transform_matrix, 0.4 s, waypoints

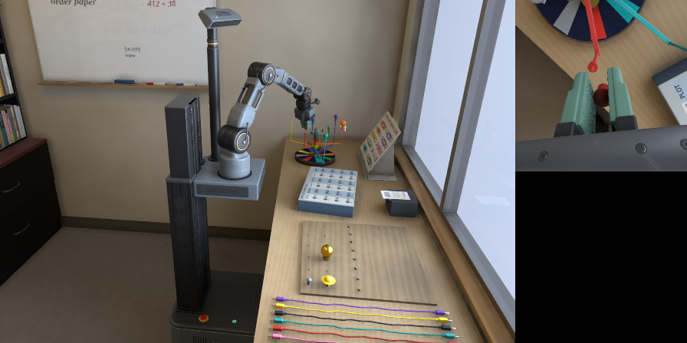R 372 440 240, 16 24 -96, 85 -53 0, 16. Base. Camera 370 -1691 896, -11 91 -40, 99 12 1
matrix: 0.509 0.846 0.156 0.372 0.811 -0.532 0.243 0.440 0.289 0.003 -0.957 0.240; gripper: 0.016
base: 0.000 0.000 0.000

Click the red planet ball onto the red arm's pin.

matrix: 0.509 0.847 0.155 0.370 0.810 -0.532 0.249 0.458 0.293 -0.001 -0.956 0.226; gripper: 0.000
